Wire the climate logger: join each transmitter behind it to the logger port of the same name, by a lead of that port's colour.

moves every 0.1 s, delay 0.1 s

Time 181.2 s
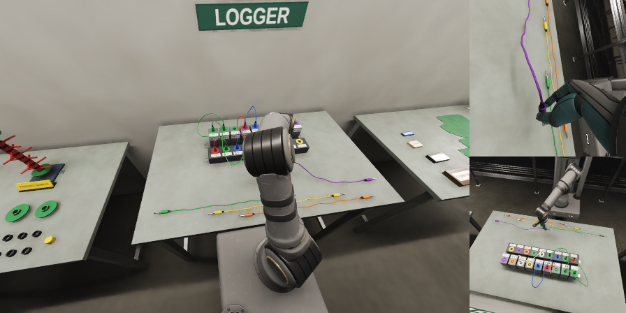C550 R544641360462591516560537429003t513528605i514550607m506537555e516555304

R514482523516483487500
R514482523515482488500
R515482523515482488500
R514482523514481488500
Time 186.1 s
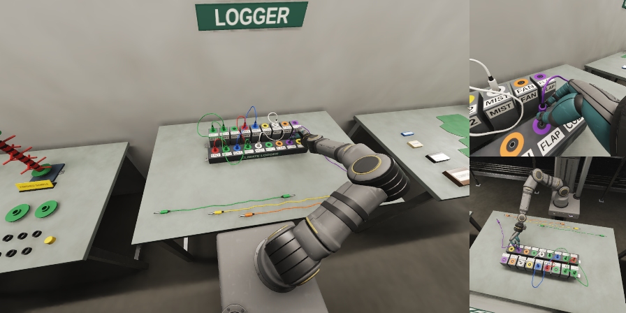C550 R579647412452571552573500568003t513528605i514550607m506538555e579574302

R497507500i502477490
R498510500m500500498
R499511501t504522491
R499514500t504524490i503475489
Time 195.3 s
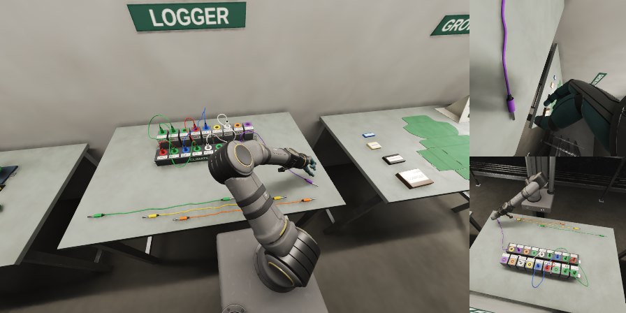C550 R591652357562570465550499586014t513521604i513558605m505536563e497574312

R501542497500509501500
R501534498
R500521499
R500511499
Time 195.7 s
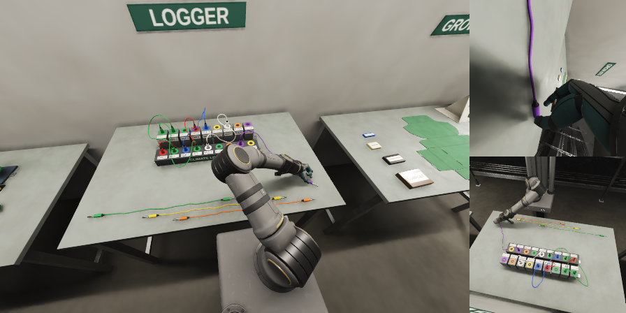C550 R591666356557571458560500580014t513521604i513558605m505536563e497585319

hold
Rt500502500i500497500
Rt501504500i501494500
hold
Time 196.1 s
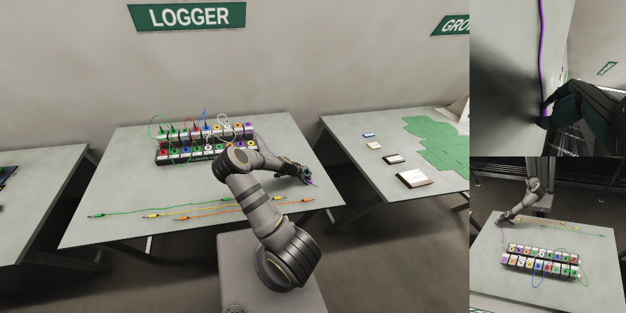C550 R591668356557571458560500580013t512522604i512558606m505536563e497587320

R501502500t501504500i501493499
Rt501504500i501492499
Rt501504500i501492499
Rt501504500i501492499
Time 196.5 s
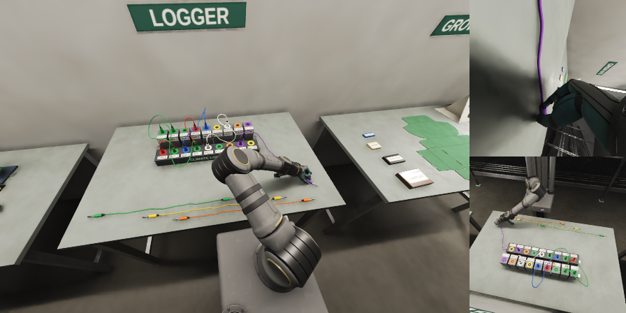C550 R591668357557571458560499580008t512526604i512556606m505536563e497587320

Rt501504500i501491499
Rt500504500i501491499
Rt500505500i501490499
Rt501501499i501493498
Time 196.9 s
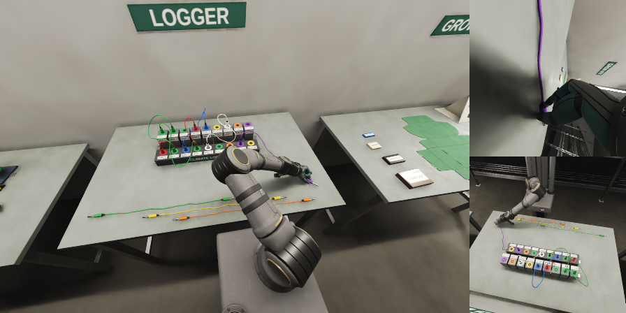C550 R591668357557571458560499580003t512529605i512554607m505536563e497587320

Rt501505498i502488496m500500499
Rt502510496i503483494m500500497
Rt501513495i503481493
Rm500500497
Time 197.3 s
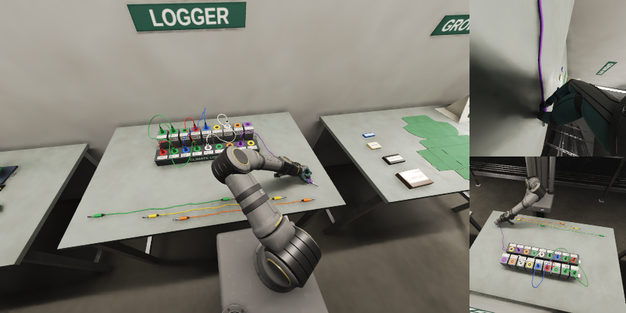C550 R591668357557571458560499580001t513531604i513552606m505536561e497587320

Rt501512496m500500497
hold
Rm500500497
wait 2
R497494502m500500498
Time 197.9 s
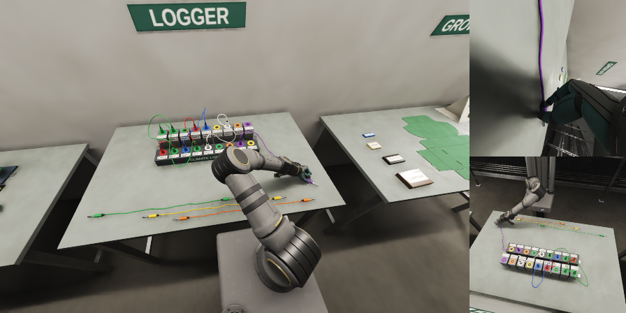C550 R591668357557571458560499580001t512531604i513552606m505537556e497587320

R493485506
R488471514501500503500
R483459520504501505500t501508497i502488496m500501498
R479453525509501510500t501505499i501492498
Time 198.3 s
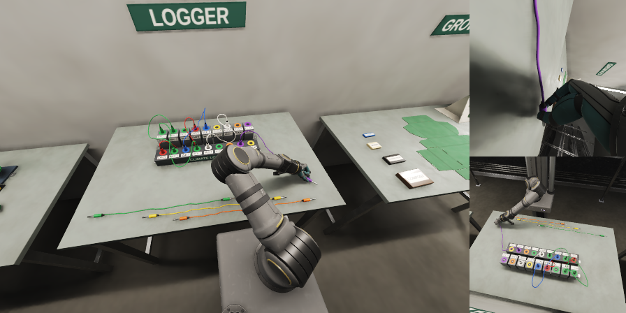C550 R589665358556571458560500580001t512530604i513551606m505537555e497583318

R476452528513502514500t501506498m500501500
R473454531515502518500t501507498m500500501
R471457534516502519500
R469459536517502519500
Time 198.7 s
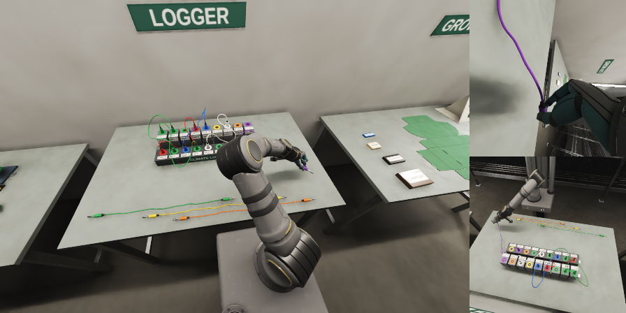C550 R581651367546582466561498579003t512529604i513551606m505538554e504567311

R468462537517502519500
R467463538517502519500
R468464538517502520500
R467464538517502520500
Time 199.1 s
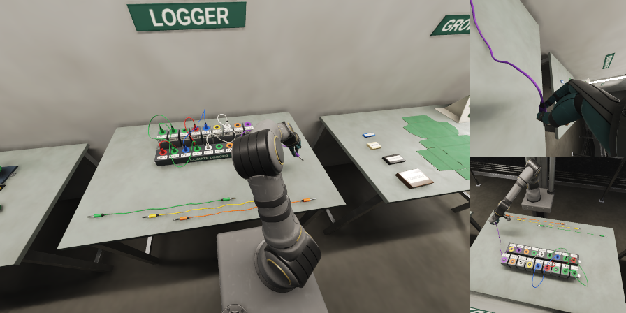C550 R571639379527595482564497577003t512529604i513551606m505537554e512557304

R467465538517502520500t501508497i501491497
R467465538517502519500t501510497i501490497
R467465538517502519500t501511496i502489496m500500499
R467466538517502519500t502512496i502488496
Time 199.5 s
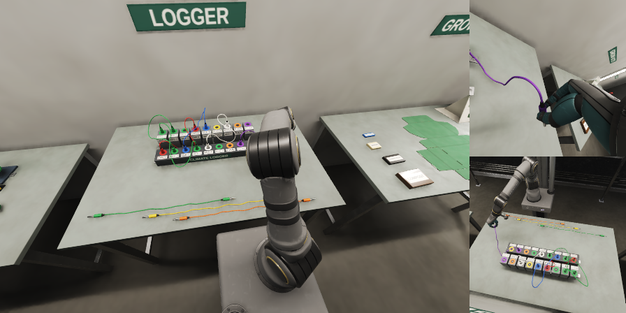C550 R559628391506600499566497575003t512529604i513551606m505537554e518553301

R467467538517502519500t502514495i502486495
R465470539517502520500t502515495i503485495
R464474541518502520500
R463480542518502520500t502514495
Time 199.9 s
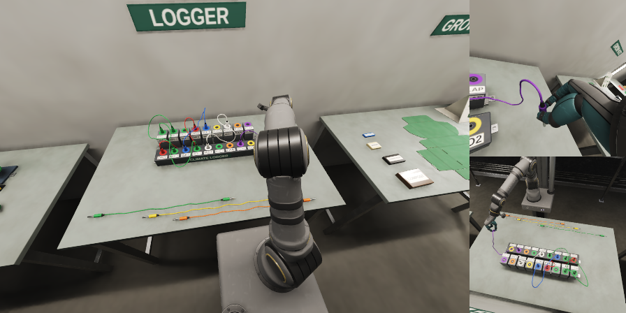C550 R548618404486597518569497573002t513529604i513550606m506538553e521552301

R462487543517502519500
R461494544517502519500
R461501545517502519500
R460510546516502518500
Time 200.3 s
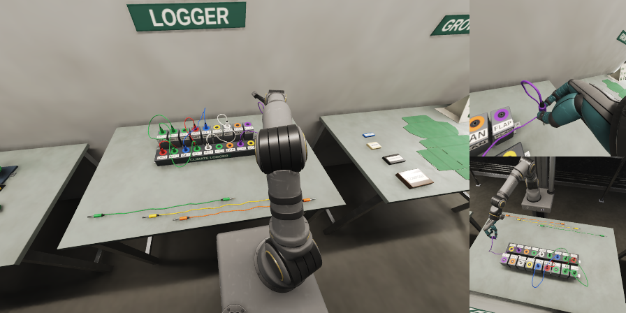C550 R535612418467587536571498571002t513530604i515551606m506537553e521555306

R461519545515502517500
R467529537511501512500
R476535528
R485534517
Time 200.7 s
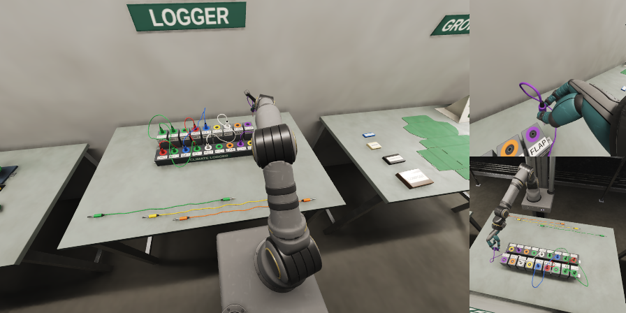C550 R523616432453573549572500569002t513530604i515551606m506537553e521562315

R493527508t502511496i500487495m500500499
R498517503t502507498i499491497
Ri500492497m500500501
Ri501493498
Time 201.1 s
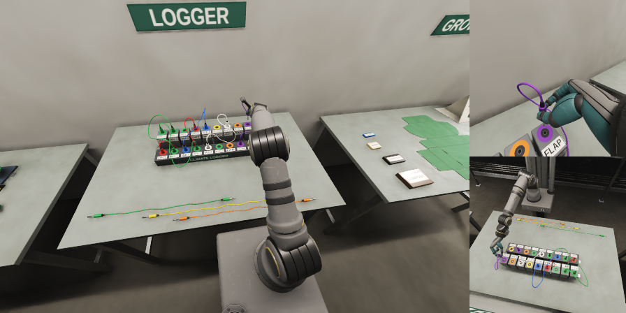C550 R519625437452571551572500569002t513529604i513550606m506537553e520568319

R500501500
hold
hold
hold
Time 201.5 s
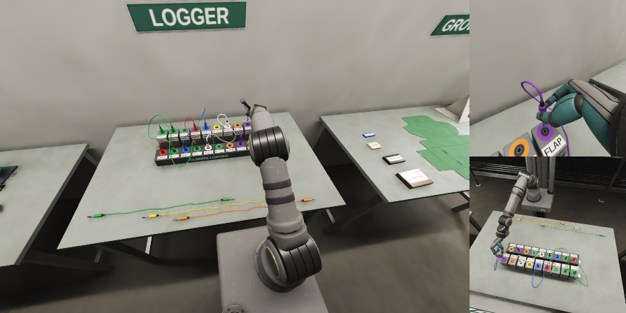C550 R519626437452571551572500569003t514529604i513551606m506537554e520568320

R502506502
R503512503
R503516503
R502516502
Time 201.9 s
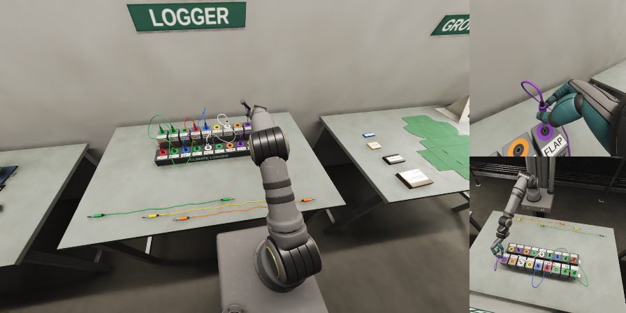C550 R519628437452571551572500569003t514529604i513551606m506537554e520569320

R501513501
R501510500
R501509500
R500508500
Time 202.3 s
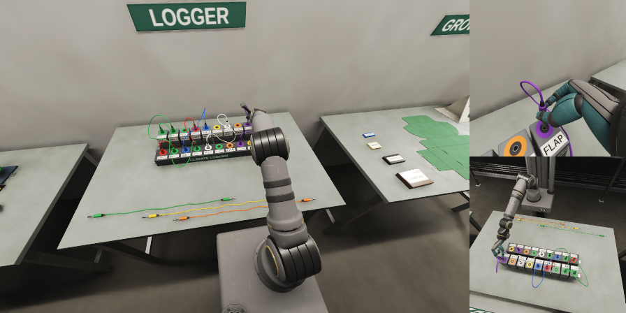C550 R520633438452571551572500569003t514529604i513551606m506537554e521571322

hold
Rt500507498m500500501
hold
R501500500
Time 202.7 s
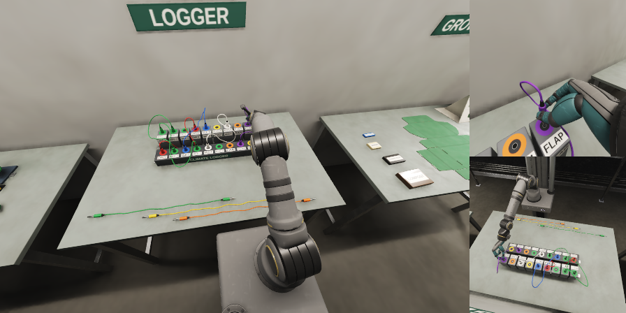C550 R519634438452571551572500569003t514529604i513551606m506537554e521572323

hold
hold
R500501497t500509497i502490497
R500502495t501515495i503484494
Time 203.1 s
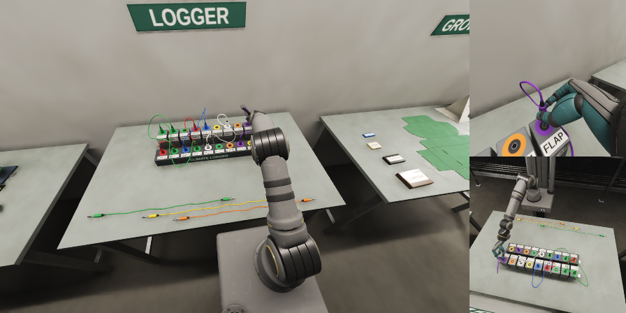C550 R520634438452571551572500569003t513529604i513551606m506537555e521572323

R500505495t502520492i504479491m500500499
R500507497
R500510499t502520492
R499512499m500500499
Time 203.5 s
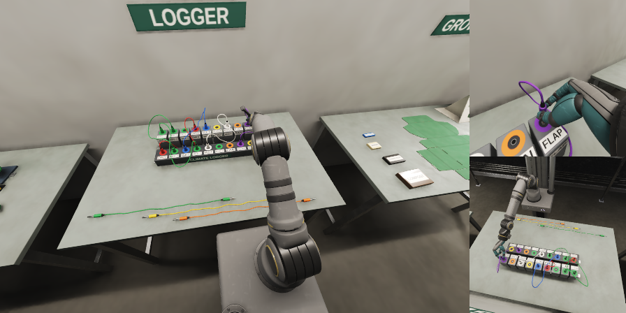C550 R519636437452571551572499569002t513530604i513550606m506537554e522571322

R499515499t502524489i504476489
R499517499t503528487i506473487
R499517499t503531484i506469483
R499519500t504533481i507466480
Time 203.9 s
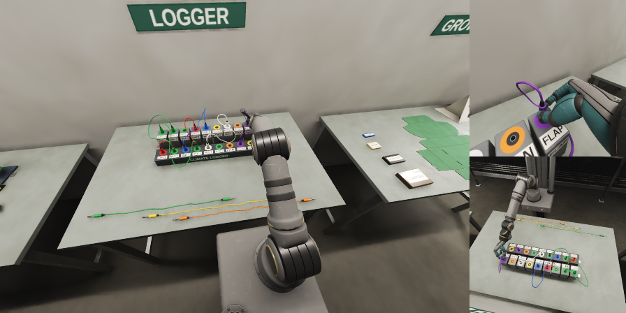C550 R519638437452570552573499569001t514530604i514550606m506537553e522572323

R499520500t504536477i508463476
R499518501t504537476i508462474
R499513500
R499512500t503529485i506469483
